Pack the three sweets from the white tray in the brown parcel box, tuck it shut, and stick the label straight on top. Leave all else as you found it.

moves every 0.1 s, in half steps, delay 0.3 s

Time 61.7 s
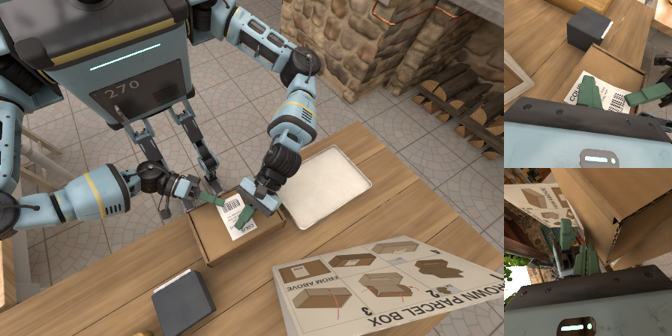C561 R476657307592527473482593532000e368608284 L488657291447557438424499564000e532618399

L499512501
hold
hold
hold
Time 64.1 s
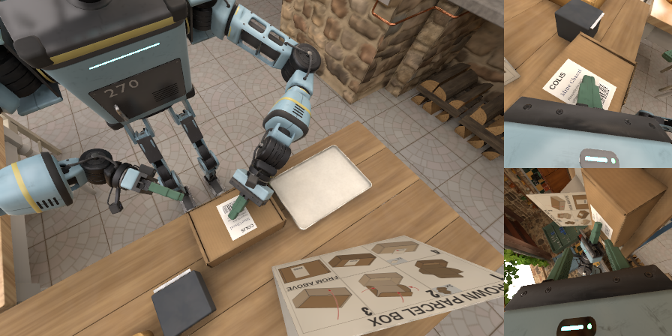C561 R450640305592528472482593533060e340594282 L483660299447556437423500564000e534619406

L484490532
L483502534
L488514522
L494520508
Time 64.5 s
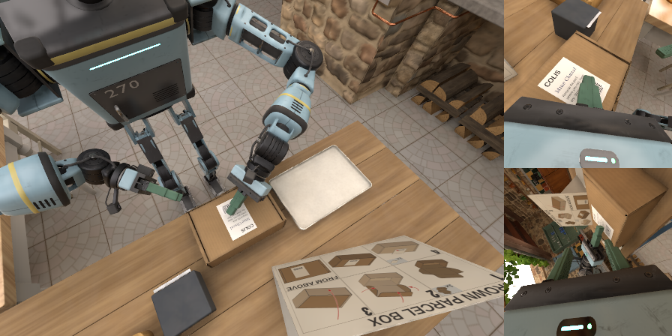C561 R449639305592528472482593533060e340594282 L481659302447557438424499564000e536617408

L499516501
L500512500
L500514500501500499500
hold
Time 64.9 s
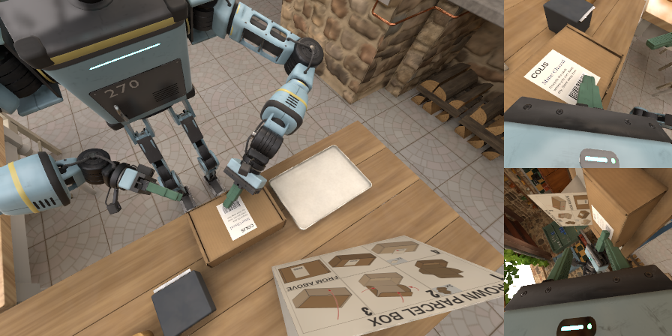C561 R449639305592528472482593533060e340594282 L478661307447557438424499564000e536618411

hold
hold
hold
L501506504
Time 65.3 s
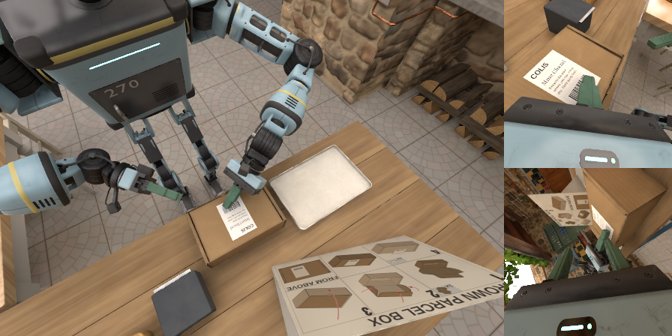C561 R449639305592528472482593533060e340594282 L478661307447557437423500564000e536618411

L501498504
L501480501
L503458500500500500540
L507446507500500500540
L511440514500500500540e515464513
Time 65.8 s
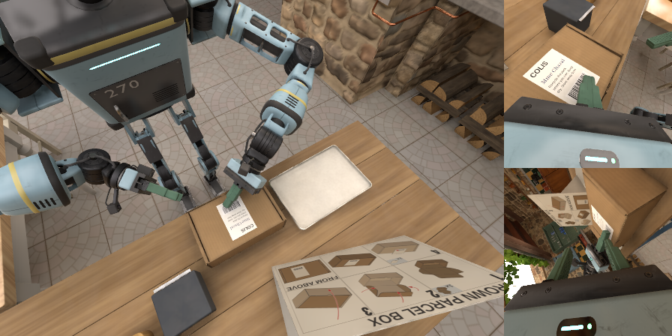C561 R449640305592528472482593533060e340594282 L478660308447558438424500564000e536618411

L515436519500500500539
L518438521
L515452519
L508470511
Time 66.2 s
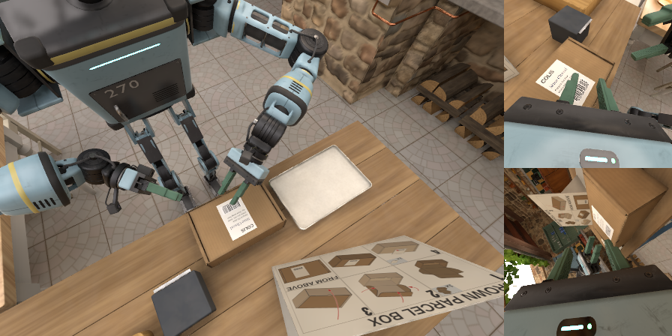C561 R449639305592528472482593533060e340594282 L480648310447557437423500564042e539612413

L504486504
hold
hold
hold
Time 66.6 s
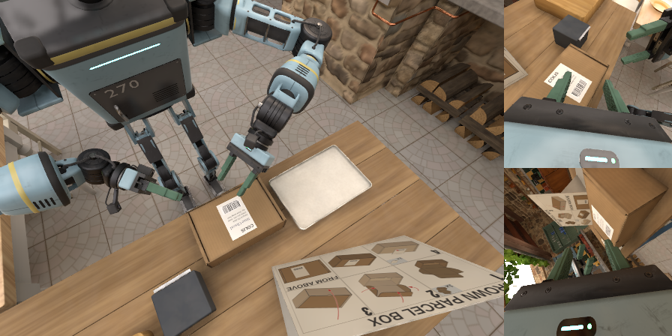C561 R449639305592528472482593533060e340594282 L483639313447557437423500564060e541607418

hold
hold
hold
hold
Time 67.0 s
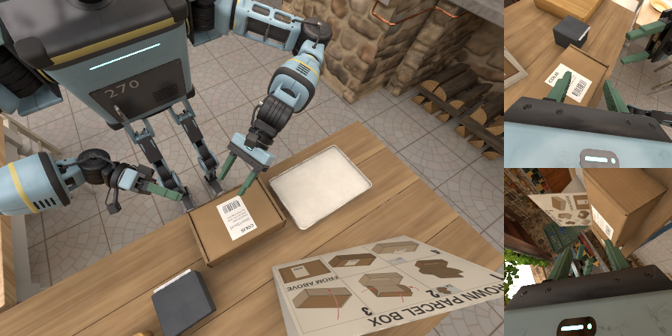C561 R449639305592528472482593533060e340594282 L483638313447557437424500564060e541607418

hold
hold
hold
hold
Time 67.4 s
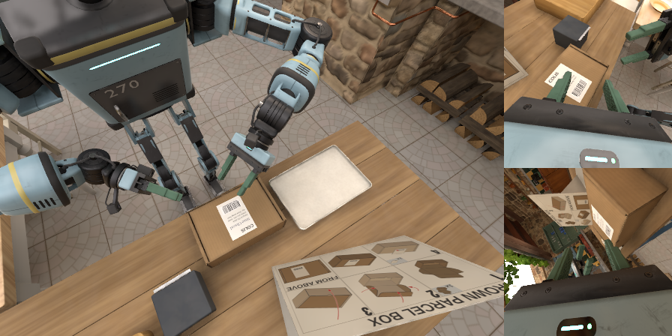C561 R449639305592528472482593533060e340594282 L483638313447557437424500564060e541607418

done
